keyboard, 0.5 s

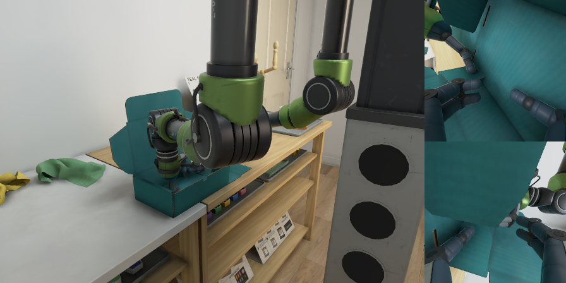R -67 367 883, -75 7 -66, 19 -93 -31, 70, tips 0 -44 145, 12 43 145, -12 43 145. L -108 412 831, 12 74 66, -14 67 -73, 42, tips 0 30 129, 12 -29 131, -12 -29 130. Base. Camera 436, 0 32 95, 100 1 0

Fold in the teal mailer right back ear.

R> a5 x1 thumb 0 0 -1 L> z18
